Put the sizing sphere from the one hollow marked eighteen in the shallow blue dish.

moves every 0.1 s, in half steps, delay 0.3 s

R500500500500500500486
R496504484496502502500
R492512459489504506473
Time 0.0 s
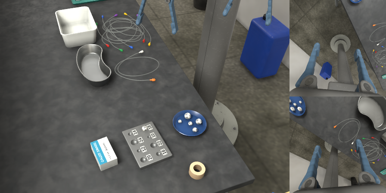C545 R513649480500600500408500540124e457585543 L586632468500600500408500540124e664590448

R489522427484506508500
R486530399482506509466
R482536383482506509500
R481540377480506510486
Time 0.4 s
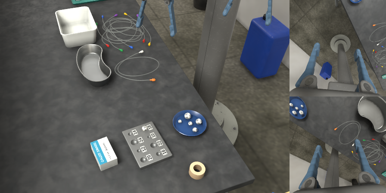C545 R512650476498600497409500542106e458585542 L586632469500600500408500540124e664590448

R482542374479506511500
R482544374479506511486
R482546374479506511500e549540443
R480548375479506511486e552546444
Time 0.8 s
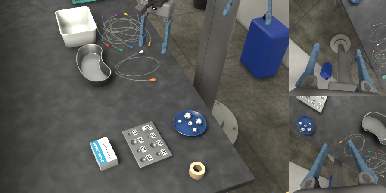C545 R509656456492599487411499545069e464588533 L586632469500600500408500540124e664590448

R481552377479506511500
R482556379479506511487
R482560383479506511500
R481566386479506511500
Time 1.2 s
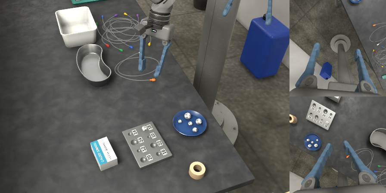C545 R506665434485596476413499549041e472594523 L586632469500600500408500540124e664590448

R485570397479506511500
R487572414479506511500
R490564438479506511500
R493556461480504510500
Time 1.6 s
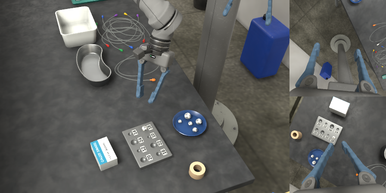C545 R503676413479592467415499552028e484603513 L586632469500600500408500540124e664590448

R497542477486502507500
R499528489
R498516496496502502500
hold
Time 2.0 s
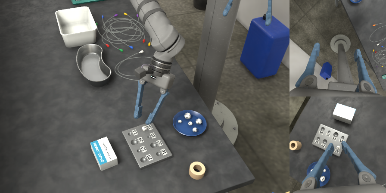C545 R501687403472586458417500555028e494612508 L586632469500600500408500540124e664590448

R500502500
hold
hold
R500512500
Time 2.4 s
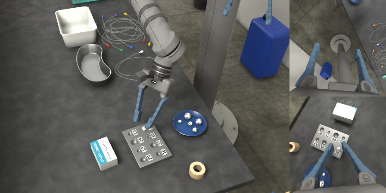C545 R501690402470585456417500556028e496615508 L586632469500600500408500540124e664590448

R500524500
R501530502
R501528502
R500522500
R499518498
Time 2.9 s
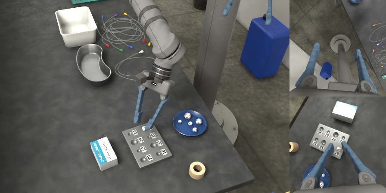C545 R501692402471585456417500556028e496616508 L586632469500600500408500540124e664590448

R500512500
R501508502500500500485
R500506500
hold
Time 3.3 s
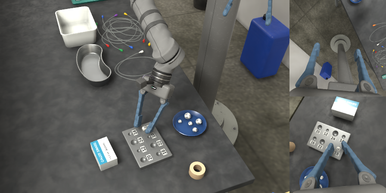C545 R501696402471585456417500556028e498618508 L586632469500600500408500540124e664590448

R500506500
R500504500
hold
hold
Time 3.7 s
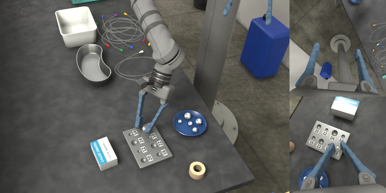C545 R501697402470585456417500556016e498619508 L586632469500600500408500540124e664590448

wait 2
R500494500
R503482501e492496502
R505464502500502500500
R513450502500506500500
R530440502500510500500
R553438502500510500500e519448481
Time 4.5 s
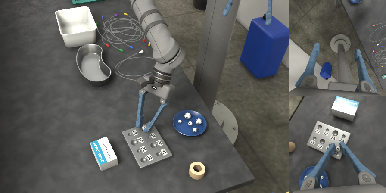C545 R501695402470585456417500556015e498619508 L586632468500600500408500540124e664590448

R576450503500510500500e537452476
R592466504500510500500
R602488506502510499500
R604504505503510501500
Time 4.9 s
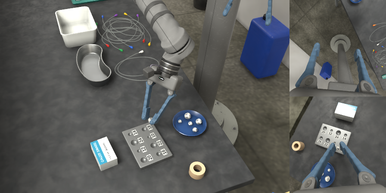C545 R507685402468585457420500560015e498613507 L586632469500600500408500540124e664590448

R593520506501510502500
R577530505500510500500
R552536505500508500500
R530534502500508500500
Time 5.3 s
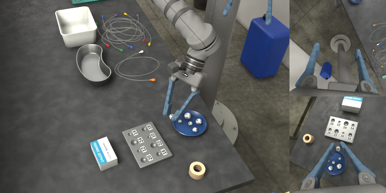C545 R525683403466585460424500565015e508608502 L586632469500600500408500540124e664590448

R514528502
R507518501
R502510499
R500504500
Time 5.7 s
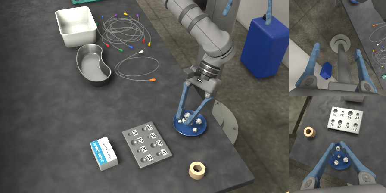C545 R534689404463585462428500569015e518612500 L586632469500600500408500540124e664590448

hold
hold
hold
hold
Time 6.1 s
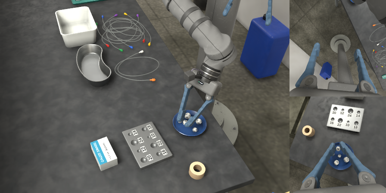C545 R535690404463585462428500569015e520613500 L586632469500600500408500540124e664590448

R499512498
R499524498
R500532500
R500530500e509510500
R498522501
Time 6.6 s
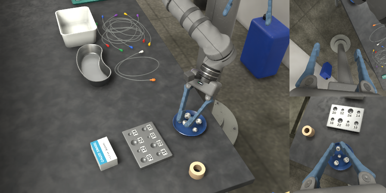C545 R534691404463585462428500569015e520613500 L586632469500600500408500540124e664590448

R499516498
R500510500
R500508500
hold
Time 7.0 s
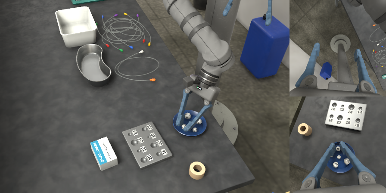C545 R534696404463585462428500569015e522616500 L586632469500600500408500540124e664590448

R500502500
hold
hold
R500500500500500500507
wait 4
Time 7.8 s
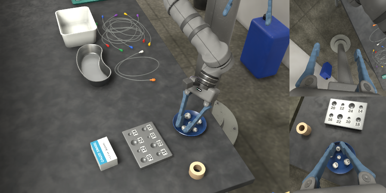C545 R534697404463585462428500569015e523617500 L586632469500600500408500540124e664590448

hold
R500494500
R500484500
R503464501
R505444504
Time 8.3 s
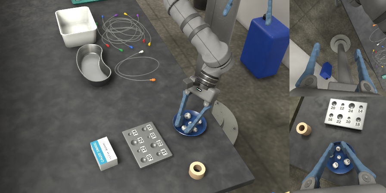C545 R534697404463585462428500569022e523617500 L586632469500600500408500540124e664590448

R508424507500500500523
R512414514
R515414515502500499538
R513424516
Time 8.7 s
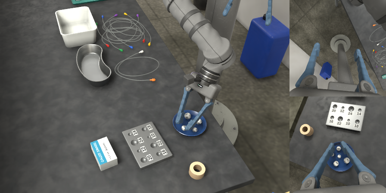C545 R535692404463585462428500569022e521613500 L586632468500600500408500540124e664590448

R510446511
hold
R501490502
hold
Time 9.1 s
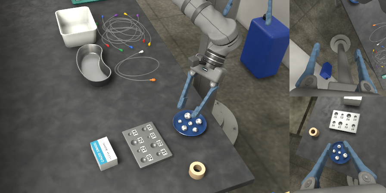C545 R537677406463585461428500569052e516602499 L586632469500600500408500540124e664590448

hold
hold
hold
hold
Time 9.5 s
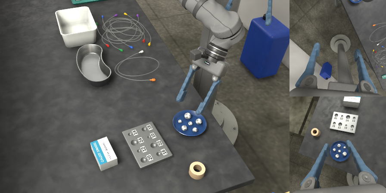C545 R537674407463585462428500569060e516599499 L586632469500600500408500540124e664590448

hold
hold
hold
hold
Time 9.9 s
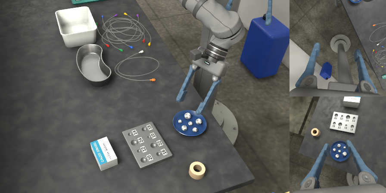C545 R537674407463585462428500569060e516599499 L586632469500600500408500540124e664590448

hold
hold
hold
hold
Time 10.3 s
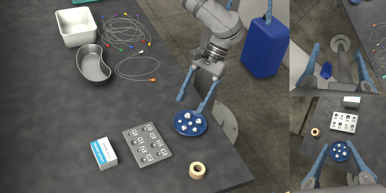C545 R537674407463585462428500569060e516599499 L586632469500600500408500540124e664590448

done
